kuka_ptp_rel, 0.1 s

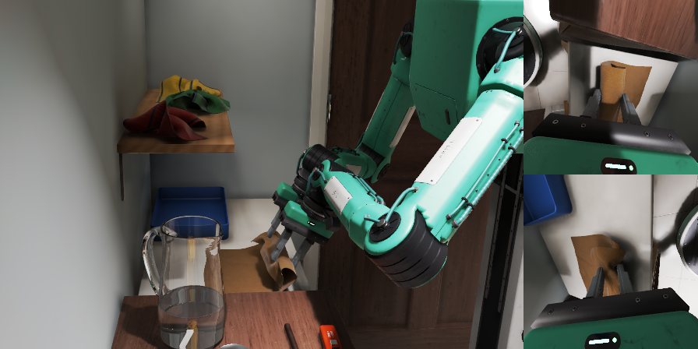R joints 10 24 -49 119 1 -90 -38, 458 -105 64, 48 -1 -88, -88 -1 -48, 25. L joints 44 24 -88 113 16 -89 -2, 459 27 64, 48 0 -88, 88 1 48, 37. Torso joints 727. Base. Camera 639 1175 618, -10 -95 -30, -99 10 2

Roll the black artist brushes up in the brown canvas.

R: PTP_REL {A1 1.09, A2 -0.77, A3 1.02, A4 -0.98, A5 3.24, A6 -2.32, A7 -0.98}
R: GRIP(20.8)
L: PTP_REL {A1 0.45, A2 -0.09, A3 1.19, A4 -0.89, A5 3.58, A6 0.15, A7 -1.46}
L: GRIP(32.5)
